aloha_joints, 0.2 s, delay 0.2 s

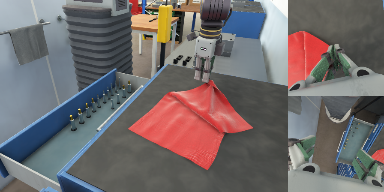R joints 118 13 -81 91 -61 104 -97, 423 75 626, 0 0 -100, 0 100 0, 112. L joints 104 91 -114 78 90 -86 67, 419 739 266, -10 0 -99, -98 17 10, 3. Torso joints 470. Camera 1079 810 565, -77 -35 -52, -42 91 1
[1.816, 1.593, -1.994, 1.353, 1.574, -1.494, 1.164, 0.02, 2.066, 0.234, -1.409, 1.584, -1.071, 1.816, -1.689, 1.00, 0.470]

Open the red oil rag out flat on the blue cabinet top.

[1.752, 1.655, -1.988, 1.543, 1.528, -1.652, 1.297, 0.04, 2.066, 0.232, -1.410, 1.582, -1.072, 1.816, -1.690, 1.00, 0.470]
